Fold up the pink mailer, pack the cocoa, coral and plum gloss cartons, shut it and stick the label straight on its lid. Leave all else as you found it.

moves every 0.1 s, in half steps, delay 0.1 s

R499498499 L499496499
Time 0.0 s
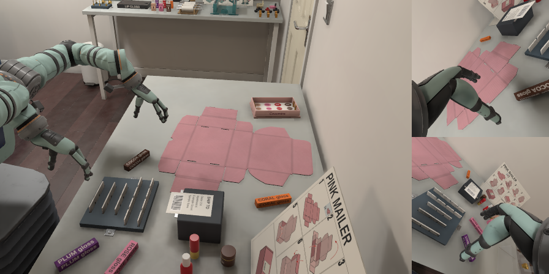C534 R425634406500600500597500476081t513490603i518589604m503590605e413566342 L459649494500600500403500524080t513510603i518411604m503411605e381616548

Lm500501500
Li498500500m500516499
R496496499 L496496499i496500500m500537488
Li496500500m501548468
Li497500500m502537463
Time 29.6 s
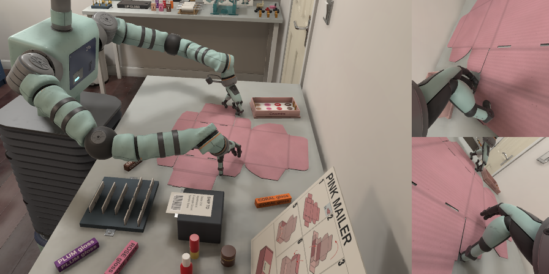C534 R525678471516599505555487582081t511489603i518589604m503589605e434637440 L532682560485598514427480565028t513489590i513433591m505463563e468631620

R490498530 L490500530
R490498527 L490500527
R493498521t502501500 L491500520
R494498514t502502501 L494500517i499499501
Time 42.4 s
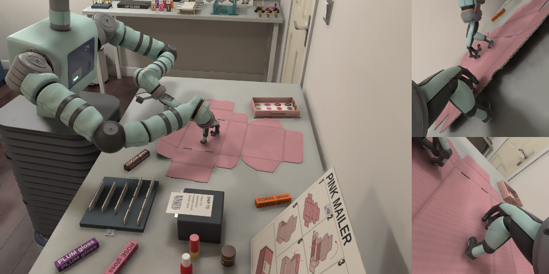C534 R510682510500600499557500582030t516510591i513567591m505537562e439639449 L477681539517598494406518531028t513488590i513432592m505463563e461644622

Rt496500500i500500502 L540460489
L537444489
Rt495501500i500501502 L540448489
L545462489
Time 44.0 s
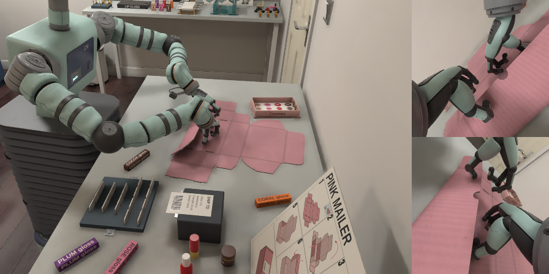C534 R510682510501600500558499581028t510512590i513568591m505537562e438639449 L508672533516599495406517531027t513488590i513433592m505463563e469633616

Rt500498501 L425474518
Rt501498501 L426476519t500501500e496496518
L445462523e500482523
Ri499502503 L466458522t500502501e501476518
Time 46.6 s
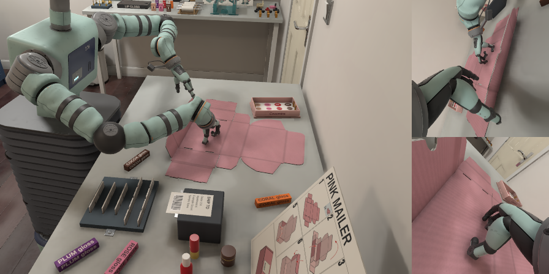C534 R511682509501600500557499582029t513511590i513569591m505537562e438639449 L486659556519598507433507574061t513511603i513411604m505463563e458618644

Rt506497501 L494496537516532499500
L494496537516532499500
Ri499502503 L493496535514532500500
L493494535514532500500
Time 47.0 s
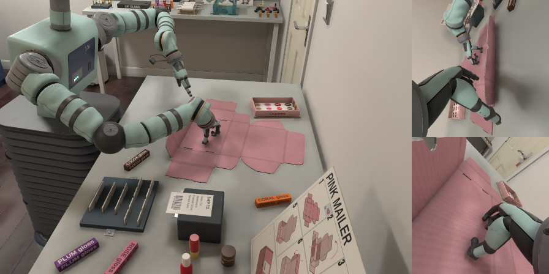C534 R511682509501600500557499582029t513511591i513568591m505537562e438639449 L484658565522597513453499588061t512511603i513411604m505463563e452611651

Rt505497500i499502502 L493496535514532500500
Ri499501502 L495500535514534500500
Rt504497500 L500512534516532499500
L505526531516530499500
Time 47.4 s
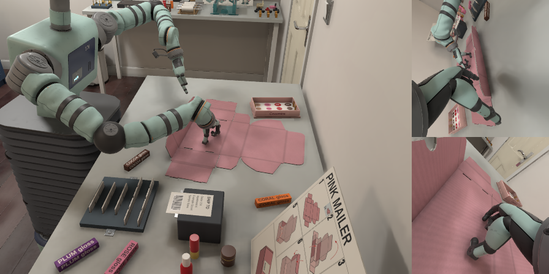C534 R511682509501600500557499582029t513511591i513568591m505537562e439639449 L483658573527595517477489597061t512510603i513411604m505463563e446604657

L514544520511522500500
L524560507506510500500
L528568498503504500500
L530566493
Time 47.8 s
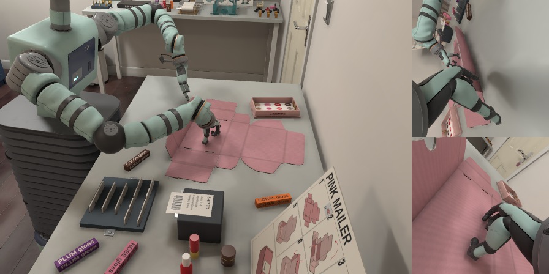C534 R511682510501600500557499582029t512511591i513568591m505537562e439639449 L487670577529594519490483598061t512510603i513411604m505463563e445607657

L535542496497502503500
L542510500493506507500
L548492498490508507500
L551488489489510508500
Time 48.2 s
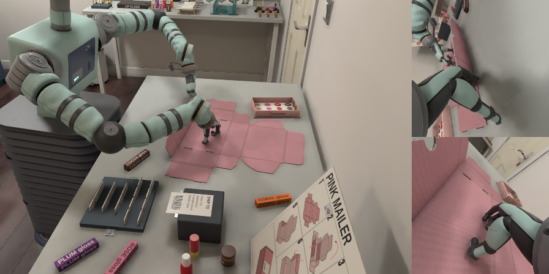C534 R511682510501600500557499582029t512511591i513568591m505537562e439639449 L494677577527595516493485599061t512510603i513411604m505463563e448614654

Ri499501502 L551486481490512510500
L547486471491512511500
L540486461491514514500
L533488454491514514500
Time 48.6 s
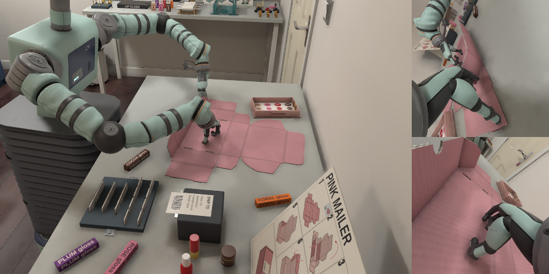C534 R511682510501600500557499582029t512511591i513568591m505537562e439639449 L505675572519598506504494600060t512510603i513412604m505463563e454617649

L523492447496514513500
L512496444496514513500i499498499
Rt504498501 L501498443497514514500
L492502446498514513500e529506449
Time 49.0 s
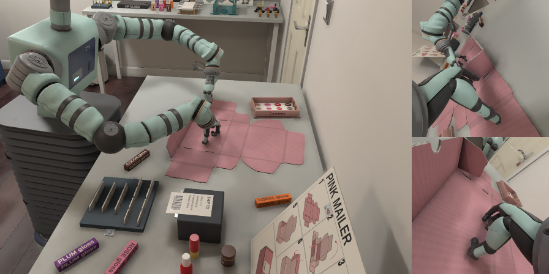C534 R511682510501600500557500582029t512511591i513568591m505537562e439639449 L509673560508600499516499599060t512510603i513413604m505463563e463621637

L481506452501512510500i500497499
Ri499500502 L469510457503510509500
L465512470
Rt503498501 L466510480
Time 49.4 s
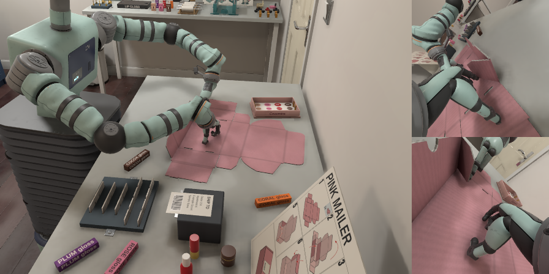C534 R511682510501600500557500582029t512511591i513568591m505537562e439639449 L504675550500600500525500597061t512510603i512411604m505463563e467622628

L476506490
L492500497
Rt502498501 L518490510i501499500
L545480526499498499500t500499500i501501500
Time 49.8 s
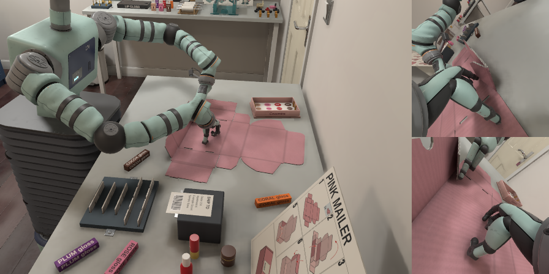C534 R511682510501600500557500582029t512511591i513568591m505537562e439639449 L500676549501600500524500597061t513510603i512410603m505463563e467623629

L546474544499492493500t500496501i500505502
Ri499499502 L533472560500484486500t500494501i500507502
Rt501498501 L516458560500482483500t500492499i500511497
L502438551503486486500t500489494i500514490
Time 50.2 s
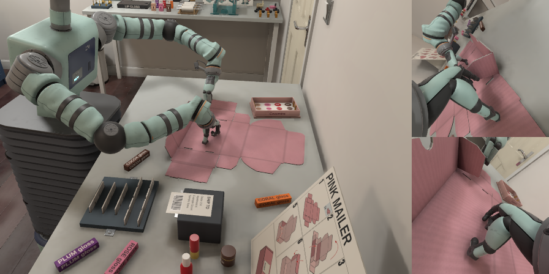C534 R511682510501600500557500582029t512511591i513568591m505537562e439639449 L509670559508600500516499599054t513506604i513415605m505463563e465620634

L497428537503490492500t500488488i500512486
Rt501498501 L496428521503492494500t500489487i500508489
Rt500498501 L520462503496490499500t500495493i500503495
L551504484487484498500t500496496i500502499
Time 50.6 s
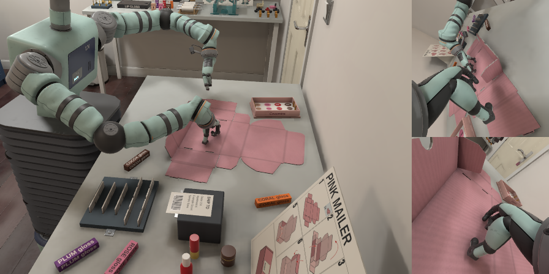C534 R511682510501600500558500582029t512511591i513568591m505537562e438639449 L509656567515599502508497600032t513491593i513431592m505463563e460611643

L567528477483480500500t500497499i500504499m500500499e519530471
L568532475483478500500t500501499i500501500m501500500
L568532475484478498500t500500499
Ri500499502 L567534474484480498500
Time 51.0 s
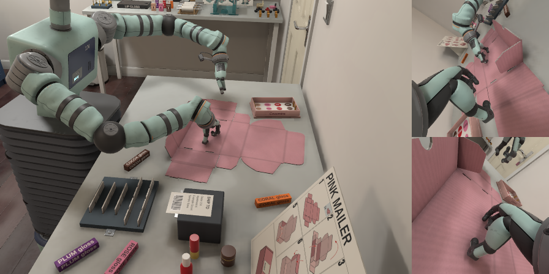C534 R511682510501600500558500582029t512511591i513568591m505537562e438639449 L523661562515599492493509599029t513490591i513434591m505463562e463616638

Rt499499501 L565538475487482498500
L563542475493484499500m499500500
L563544472497488497500
L560544472499490499500
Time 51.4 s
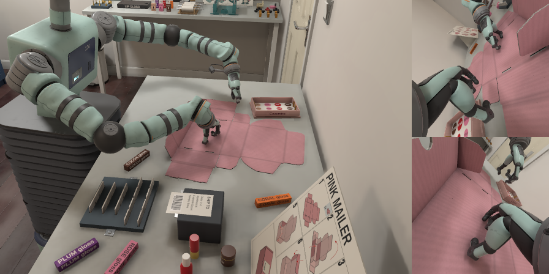C534 R511682510501600500558500582029t512511591i513568591m505537562e438639449 L537670557516598486481517597029t513489591i513433591m505463562e467624627

L541548479501492499500
Rt499499501 L519548485
Rt498499501 L506538492
L501524496
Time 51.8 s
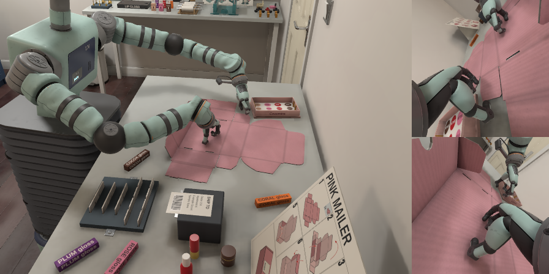C534 R511682510501600500558499582029t512511591i513568591m505537562e438639449 L545680553517598487477517596029t513489591i513433591m505463562e470630615

L499512493
L497504489500500500500
Rt498499501i500498502 L497502489
L499502487
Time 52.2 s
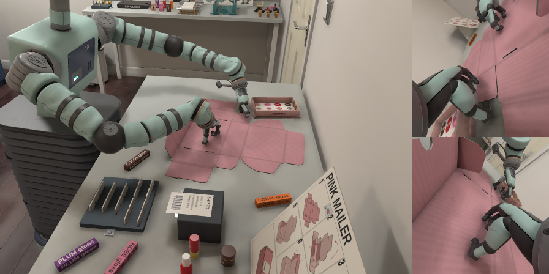C534 R511682510501600500558499581029t512511591i513568591m505537562e438639449 L545682552518598487477517596028t513489590i513433591m505463562e470631613

L499502490
Ri500498501 Lt501499500
hold
hold
R499526499t498500501 Lt502498500
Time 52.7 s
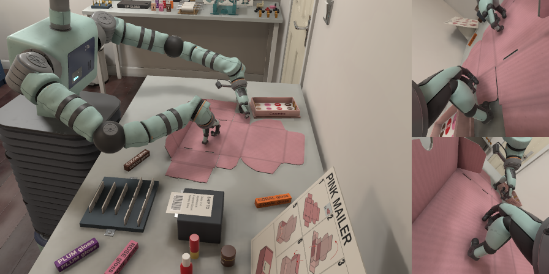C534 R511682510501600500558500581029t511511591i513568591m505537562e438639449 L544682551518598487477517596029t512490591i513433591m505463562e470631612

R500526500 L500502494
L500496494
L499488493
L499474490t503497499e506484509
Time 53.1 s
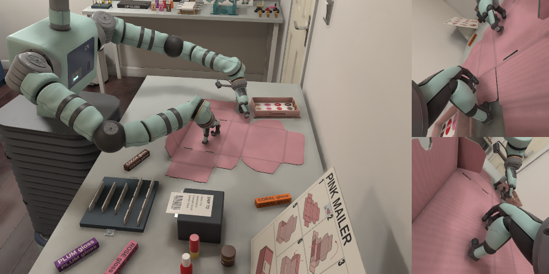C534 R511682510501600499558500581029t511510591i513567591m505537562e439639449 L544681551518598487477517596029t511490591i513433591m505463562e470631612

L499462484e507476507
Ri500500502 L496456473
L492456466t503496498
Rt498502500 L495472472
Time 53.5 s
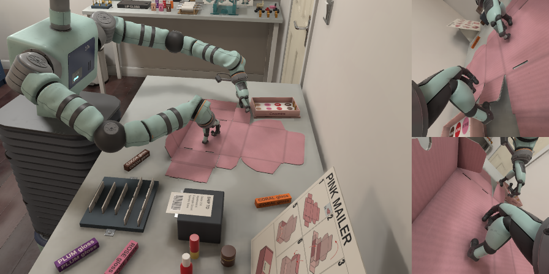C534 R511682510501600499558501581029t511510591i513567591m505537562e439639449 L544674549518597487477517596030t511490592i513433591m505463562e471627614

Lt504497498
Ri499501502
L500506494
Lt503499499
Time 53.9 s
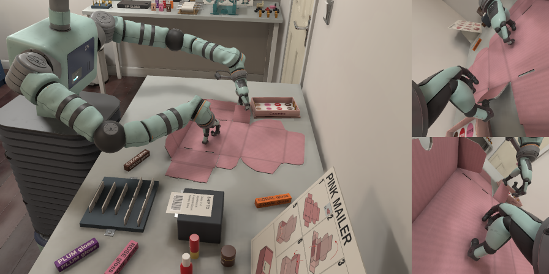C534 R511682510501600499558500581029t511511591i513567591m505537562e439639449 L543670546518598487477517596027t513488590i513433591m505463562e472625614

Lt503500499
L501504496
Rt498502500 L506502511t503501500
Ri499501502 L510504527
L510522530
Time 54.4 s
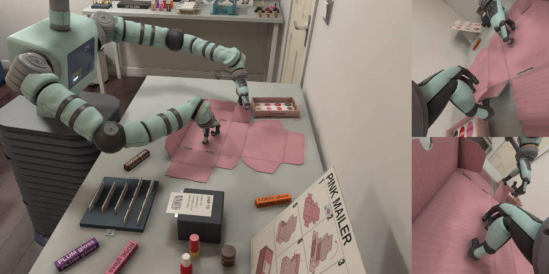C534 R511682510501600500558500582029t511511591i513567591m505537562e439639449 L544670548518598487477517596027t515487590i513433591m505463562e472625614

Ri499501502 L507544521t498501500
L503550509
L500542494
L496526479t499501500
